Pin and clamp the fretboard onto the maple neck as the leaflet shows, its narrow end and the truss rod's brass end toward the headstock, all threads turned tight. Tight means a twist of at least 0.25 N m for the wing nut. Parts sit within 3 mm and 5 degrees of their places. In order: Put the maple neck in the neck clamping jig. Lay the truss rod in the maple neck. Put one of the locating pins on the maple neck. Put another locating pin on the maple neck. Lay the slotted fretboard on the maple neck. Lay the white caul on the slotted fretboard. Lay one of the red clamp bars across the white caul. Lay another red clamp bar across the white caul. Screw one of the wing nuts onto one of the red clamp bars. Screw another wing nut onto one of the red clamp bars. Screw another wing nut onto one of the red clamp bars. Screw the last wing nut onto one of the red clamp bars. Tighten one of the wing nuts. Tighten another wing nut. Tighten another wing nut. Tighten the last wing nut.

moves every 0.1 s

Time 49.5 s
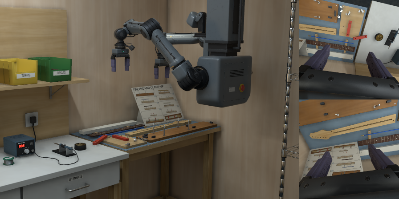C509 R521580989500600500429500429094e590511956 L456559901500600500429500429094e501496840

hold
R500497500 L500497500
R500490500e500491500 L500490500e500491500
R500482500e500482500 L500482500e500482500
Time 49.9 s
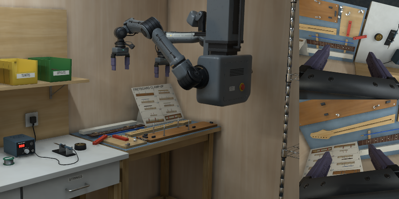C509 R521576989500600500429500429094e590509955 L456556901500600500429500429094e501495840

R499478500e500478499 L499478500e501478501
R500479500e499480499 L500479500e501479501
R500481500e500481501 L500481500e499480499
R500488500e501485503 L500488500e497485498
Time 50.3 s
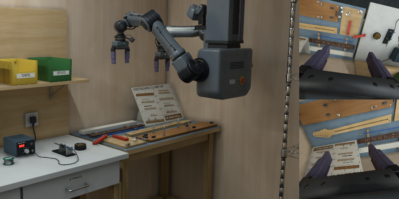C509 R521567989500600500429500429094e590500955 L456547901500600500429500429094e502485840

hold
hold
hold
hold
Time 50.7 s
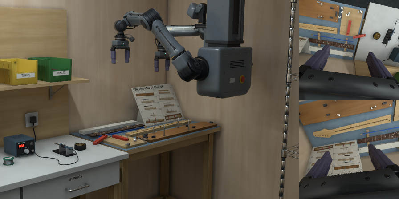C509 R521567989500600500429500429094e590499956 L456547901500600500429500429094e501484840

hold
B502502500
B508511500
B516523500
B525534499
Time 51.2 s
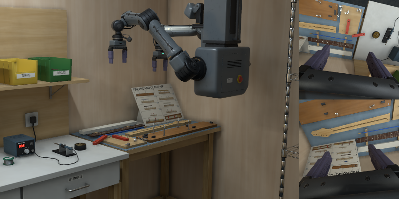C509 R515567988500600500429500429094e585499955 L451547900500600500429500429094e495484839

B531542499
B533545499
B532544499
B528539499
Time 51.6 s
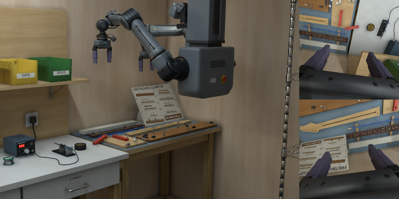C509 R495567985500600500429500429094e561499951 L430547897500600500429500429094e472484836

B523531500
B515520500
B506508500
hold
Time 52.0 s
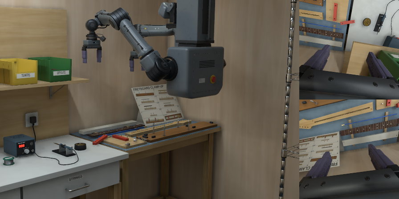C509 R480567982500600500429500429094e549499949 L415547895500600500429500429094e459484834

hold
hold
hold
hold
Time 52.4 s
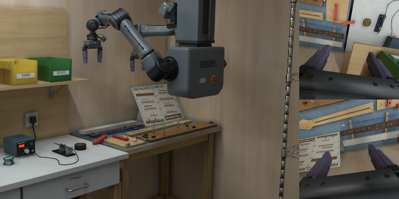C509 R481567982500600500429500429094e550499950 L416547895500600500429500429094e460484834

R505508502500495500470 L505508504500503500479
R512518504500490500500e517498514 L511518508500508500500e498500494
R519531506500484500500e525500521 L518530512500513500500e495503493
R524539508500479500500 L524538516500516500500e487509495
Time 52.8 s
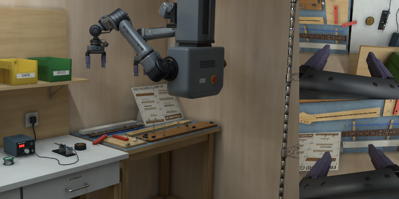C509 R487577985500600500444500417093e556498955 L421557899500600499420500440089e459485832

R529546509500475500500e530512531 L528545520500518500500e482516500
R532550510500472500500e531521534 L530548522501520500500e484517507
R533552510500471500500e530529534 L531550522501521499500e485519512
R532552510500472500500e529532531 L531550522500521500500e486522517
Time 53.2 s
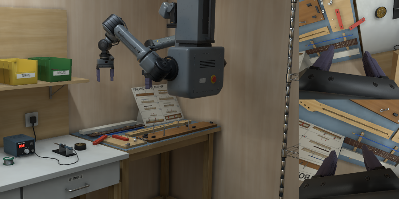C509 R501600989500600500483500401064e569507970 L435579909500600500405500468073e452492835

R532552511500472500500e527533527 L532550522500521500500e485527522
R533552511500472500500e527534523 L532550522501522499500
R532551510500472500500e526536520 L530550522501521500500
R532552510500471500500e525536517 L531550522500521500500
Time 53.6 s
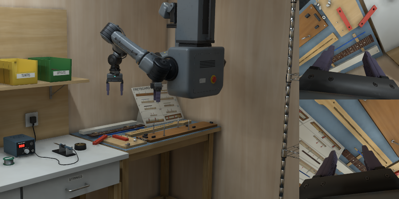C509 R515623994500600500527500404064e581523980 L448601919500600500400500500073e448503846

R532552511500471500500e525536514 L531550522500521500500
R532551511500472500500e524535511 L531550522501521500500
R530547509500474500500e521531507 L531550522501521500500e507531534
R525540508500477500500e517526505 L530550522500521500500e507538534
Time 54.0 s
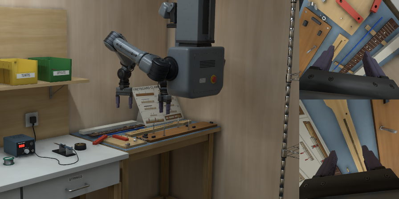C509 R529645999501600500564500423064e591538986 L462624929500600500406500533073e450514863

R519530506500484500500 L530550522500521500500e512537534
R512519505500490501500 L530548522501521500500
R506509502500494500500 L528545520501519500500e517536528
L524540517500516500500e516534523
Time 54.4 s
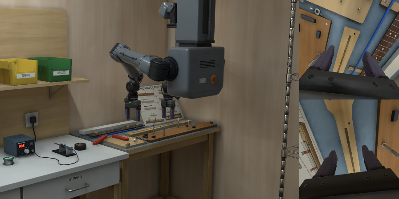C509 R533652999501600500574499433064e594543986 L475645938500600500420501560073e457531877

R500500500 L517529513500512500500
L511519509501508500500
L505509504501504500500e502510503
hold
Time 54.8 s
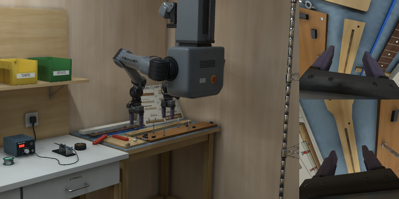C509 R533652999501600500574499433064e594543986 L480652942501600500427500568073e461539883

hold
hold
R500508500 L500509500
R500518500500501501500 L500518500e501519502
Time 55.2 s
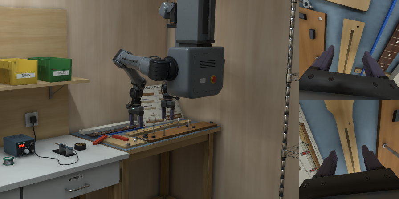C509 R533653999501600500574499433064e594544986 L479653942500600500426500568073e461540883

R500525499e499519501 L500525500e501525502
R501527500e497522501 L499527501e502524503
R500523500 L500523500500501501500e502524502
R500516500 L500517500e500521498
